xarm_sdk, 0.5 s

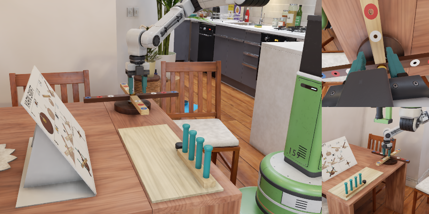R 653 -299 107, 0 -1 -100, 100 -5 0, 49. Base. Camera 1037 975 485, -34 -88 -32, -93 36 2
arm.set_servo_cartesian([652.7, -299.1, 106.9, -180.0, 0.3, 87.4])
arm.set_gripper_position(440)
base.move(0.0, 0.0, 0.0)

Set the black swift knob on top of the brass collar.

arm.set_servo_cartesian([649.2, -238.5, 107.0, -179.9, 0.1, 109.5])
base.move(0.1, -0.2, 0.0)
